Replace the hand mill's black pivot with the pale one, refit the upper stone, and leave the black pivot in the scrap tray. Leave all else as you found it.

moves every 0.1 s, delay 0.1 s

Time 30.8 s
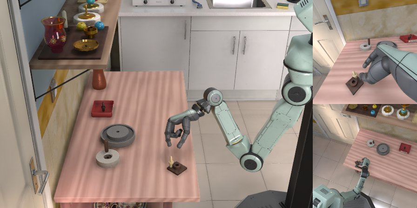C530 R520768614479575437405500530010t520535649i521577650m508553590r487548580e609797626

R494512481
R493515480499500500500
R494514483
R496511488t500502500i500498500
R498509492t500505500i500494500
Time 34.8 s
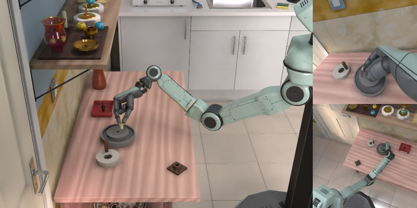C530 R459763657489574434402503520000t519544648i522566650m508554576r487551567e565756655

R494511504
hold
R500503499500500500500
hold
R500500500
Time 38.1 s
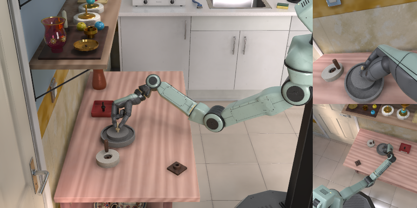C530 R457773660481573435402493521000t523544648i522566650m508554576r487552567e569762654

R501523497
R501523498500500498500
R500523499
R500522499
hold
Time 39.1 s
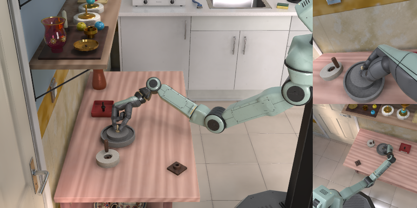C530 R457776660480573435403492521000t524544648i522566650m508554576r487552567e570763654

R500505500t499504499i500496499
R500502500t501500500i500501500
Rt500499500
Ri500501500
Rt500499500
R500501500t500497500i500503500
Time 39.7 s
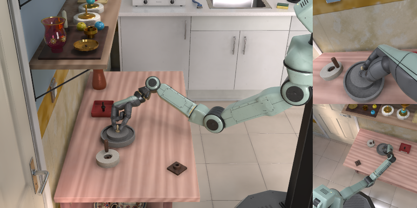C530 R457776660481574435402493521000t524542649i522568651m508554576r487552567e569763654

R501494501t498493499i499509499m500498503r500498503
R501485503t496488500i498514499m500499505r500497507
R501476506t496488500i498514499m500499510r500497508
R502472508t497489500i498511500r500498508
R502478507t498495500i499505500m500500504r500499506
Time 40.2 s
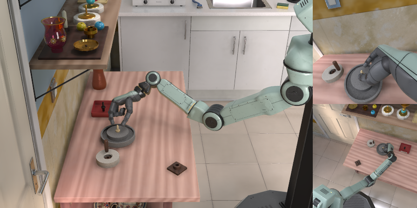C530 R457767662481574435402493521020t521528649i520584649m508552584r487548576e568760656

R501488505m500500503r500500504
R500495503m500500503
hold
Rm500500503
hold
hold
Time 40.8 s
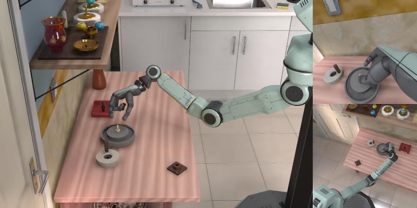C530 R458763664481574435402494521024t519526649i520586650m508552590r487548579e567758657

Rt500496501i500506502m499501505r500500501
Rt500484502i501517502m499502522r500498515
Rt500474502i503529501m497526549r498513546
Rt500467498i505528499m496564553r497546563
Rt500475496i507521497m498562536r496575548
Ri505511497m500543511r499565520
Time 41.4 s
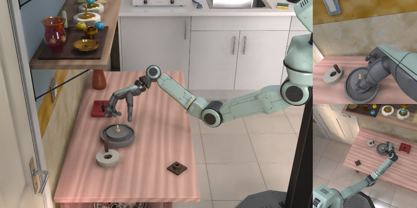C530 R458763664481574435402493521101t519492649i524621650m504604649r483588645e567758657

Rm501520501
Rm501511500r501513498
Rm500507500
hold
R500500497502500499500t500502501i500503499m500498500r500498500
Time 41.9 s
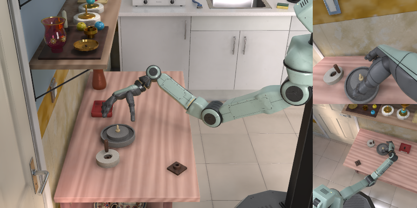C530 R458763664481574435402493521115t519487647i527620651m505625650r484626645e567758657

R498500489506500498500r500498500
R496500480510501497500
R495500473514502496500
R494500468516502495500
R493499467517502494500
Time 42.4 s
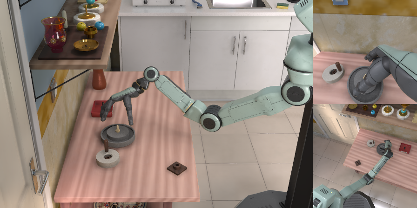C530 R456764653485586452403495522113t519489648i527620651m505623650r484624645e563760648

R493500467518501494500
R493500467518501494500
R493500466517502495500
R493501466517502495500
R493502466518501494500
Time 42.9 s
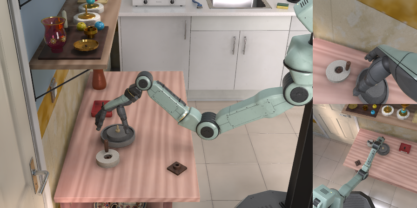C530 R452765636494598483403498525113t519489648i527620651m505623650r484624645e556758630

R493502466518501494500
R492501466518502495500
R493502467517502495500
R493502467517502495500
R493502467518502495500
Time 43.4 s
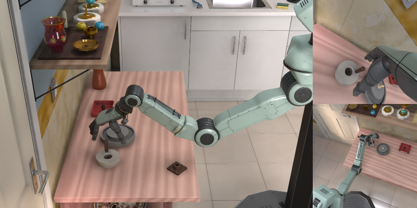C530 R449766619505599516404500528113t519489648i527619651m505623650r484624645e551751609

R493503468517501495500
R493503472515501495500
R495502479511501496500
R498500488506501498500
R499500495503500500500
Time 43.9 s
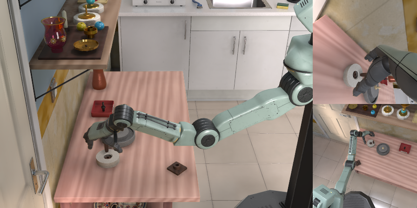C530 R446767607513591539405501531113t519489648i527619651m505623650r484624645e548742595

hold
hold
hold
R500500500
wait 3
R501506503
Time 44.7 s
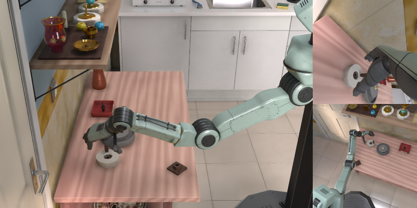C530 R446767607513591540405500530113t519489648i527619651m505623650r484624645e548742595

R502513507
R503521510
R503524512
R503523510
R502519508t500501500i500502499r500498500
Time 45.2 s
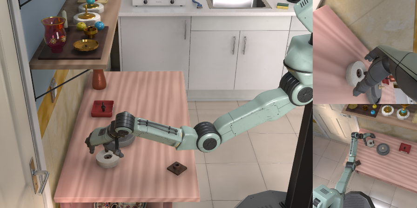C530 R447778612513591540405500530113t519489648i527619651m505623650r484624645e551749598

R502515506t500504501i500499499m500496500r500495500
R501513504t500505501i501500499r500495500
R501511502t500506500i501502498m500496499r500494500
R501509502t500505500i501508498m500496500r500494500
Rt500503500i500507498m500495500r500494500
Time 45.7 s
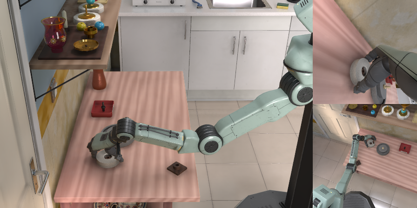C530 R448784614513591540405500530103t520496649i527619651m505618650r484616645e553752599

R500501500t500504500m500495500r500494500
Rt500504500m500495500r500494500
Rt500504500m500495500r500494500
Rt500505501i500497501m500498500r500503500
R500500500t500518502i500490503m500495500
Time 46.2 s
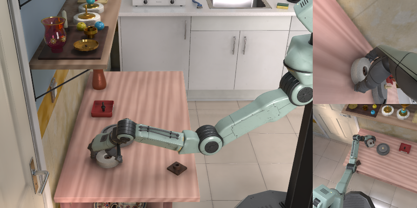C530 R448785614513591540405500530100t520499649i527623650m505613650r484609645e553753599

Rt501531500i499483504m500491500
Rt501534499i499483503m500489500
Rm500486500
hold
Rm501485499
hold
R500499500
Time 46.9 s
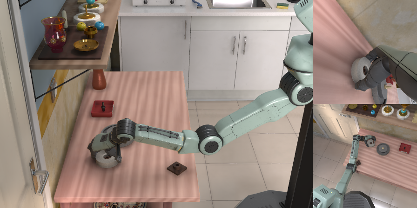C530 R448785614513591540405500530093t520504650i527616652m505615650r484614645e553752599

R500496500
R500490500
R500480500
R500470500
R500461501t498530498i500487502
R501457504500501500500
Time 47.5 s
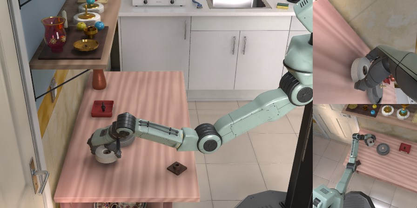C530 R448774614513591540405500530092t521504650i527616652m505615650r484614645e551749599

R503462515
R506471527
R508483538
R509493543
R510499545
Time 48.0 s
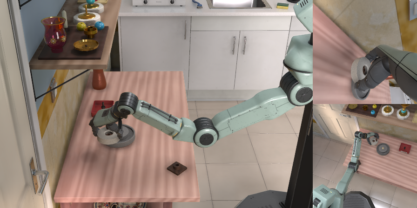C530 R451762630513591539405500531092t521504650i528615652m505615650r484614645e550748607

R510500544
R509498542t497530498i499489502
R508499539
R507498531
R505498523
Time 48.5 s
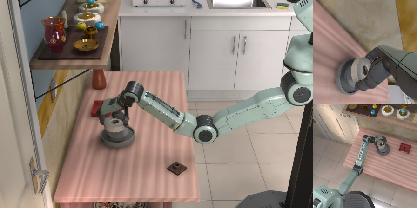C530 R456763652513591539405500531092t519504649i528616652m505615650r484614645e552752620

R503498513
R502498506
hold
R501497500
hold
hold
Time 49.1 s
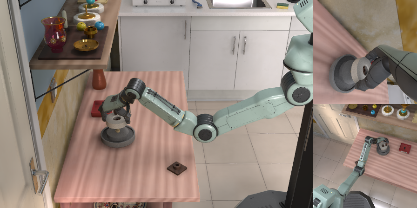C530 R457763656513591540405500531092t519504649i528616652m505615650r484614645e552753622

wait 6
R500496499
hold
hold
R501498500
R501499500t499530499i498487502m502484500
R502504499
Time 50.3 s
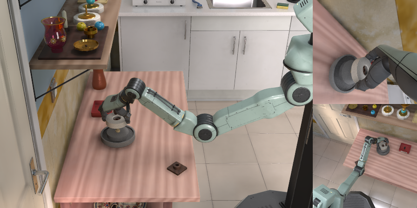C530 R457763656513591540405500531092t519504649i528616652m505615650r484614645e552753622

R502509498
R501511499
R500510499
R501511499
R501511499
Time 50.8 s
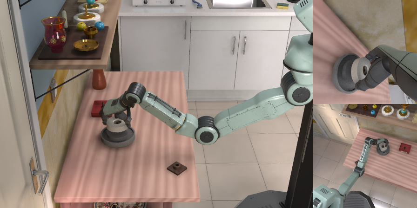C530 R457769656513591540405500531092t519504650i528615652m506615651r484614645e555757621

R501509500500500501500
R501508500
R500506500
R500505499
hold
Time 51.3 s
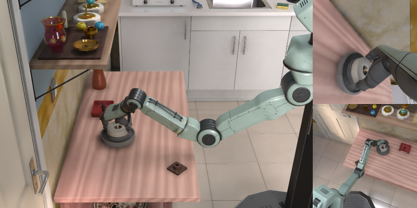C530 R457775656513591539405500531092t519504650i528616652m506615651r484614645e556759621

hold
Rt501530499i497488502
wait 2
R500501501t501523500i499491502m501488500
R500500501t500508501i500497501m501496500
Rt500499500i500499500m500501500
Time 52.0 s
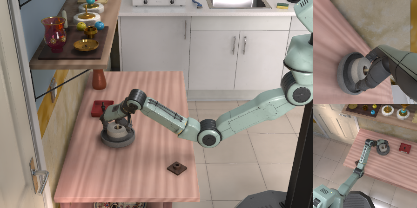C530 R457775656512591540405499531094t519503650i527618651m505615651r484614645e557759621

R501500500i500499500r500501500
R501500500i500499500m500501500r500502500
R501499500t500501500i499500500m500502500r500502500
R500493498t500500501i500501500m500504500r500504500
R499484495t500494500i500504499m500506500r500507500
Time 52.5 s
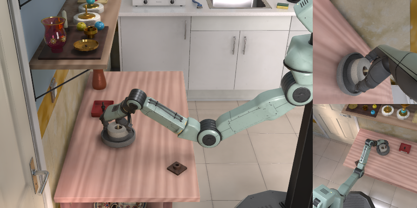C530 R457774656513591540405500531099t519500649i527618651m505618651r484616645e556759621

R498475492t500490498i500506498r500508500
R500470491t501491498i500506498m500503499
R502467489
R506467487
R508470487i500504499
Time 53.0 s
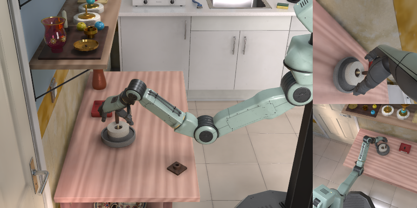C530 R458758650512591540405499531113t519490648i527621650m505623650r484624645e552752618

R508475488
R506482492i500502499
R504490495i500499500
R502496498
hold
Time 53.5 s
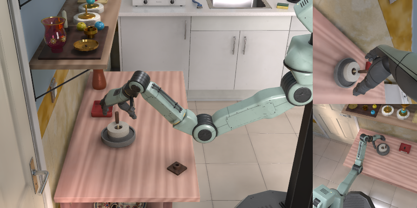C530 R461749646512591540405499531114t520489648i527623650m505623650r484624645e550750616

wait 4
R499500500
R499501500
hold
hold
hold
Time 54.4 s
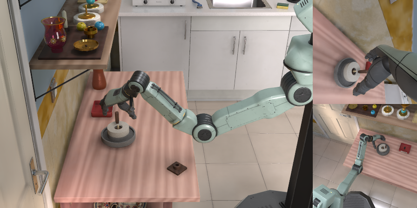C530 R460750646513591540405500531114t520489648i527623650m505623650r484624645e550749616

hold
hold
hold
hold
hold
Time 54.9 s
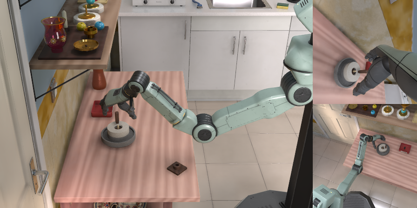C530 R460750646513591540405500531114t520489648i527623650m505623650r484624645e550750616

hold
hold
hold
hold
hold
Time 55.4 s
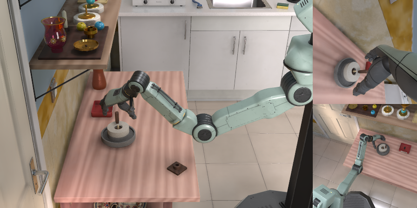C530 R460750646513591540405500531114t520489648i527623650m505623650r484624645e550750616

done
